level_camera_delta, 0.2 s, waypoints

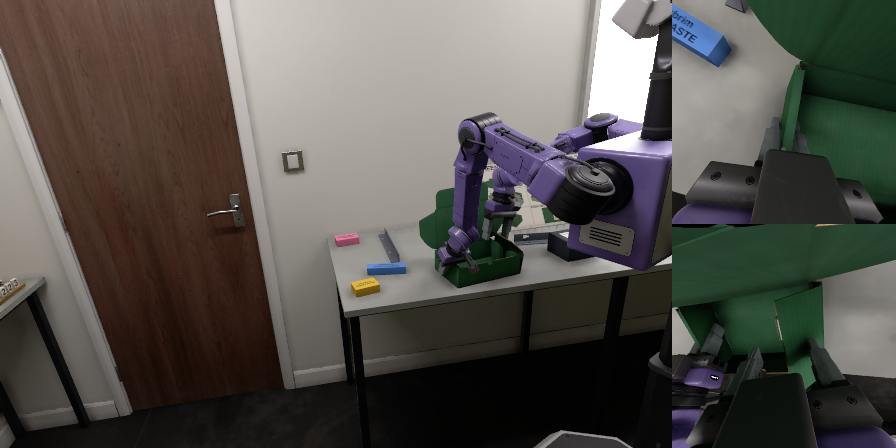R 500 571 1272, -16 99 -4, 95 16 26, 66. L 317 670 1235, -15 85 51, 96 0 28, 14. Base. Camera 695, -3 35 94, 100 10 0

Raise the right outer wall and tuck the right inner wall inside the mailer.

R486517498499500507494 L499511502503500501498 B500500500
